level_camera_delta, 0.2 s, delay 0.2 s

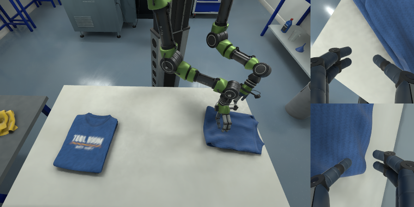R 386 780 387, 4 72 -70, 12 -70 -71, 38, tips 0 -28 146, 12 27 147, -12 27 147. L 548 782 587, 10 99 5, -80 11 -59, 38, tips 0 28 146, 12 -27 146, -12 -27 147. Base. Camera 1677, 0 81 58, 100 0 0

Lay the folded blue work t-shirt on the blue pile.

R489508486507466518500t500500500i500500500m500500500 L454507494500521500499t500500500i500500500m500499500 B500500500
